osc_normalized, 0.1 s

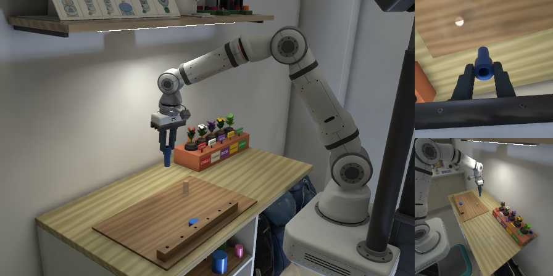R 598 213 180, 8 0 -100, 17 99 1, 26. Base. Camera -215 1119 665, 55 -76 -35, -80 -59 3

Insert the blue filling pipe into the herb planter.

[0.034, -0.141, 0.046, 0.003, 0.000, -0.061, 0.61, 0.000, 0.000, 0.000]
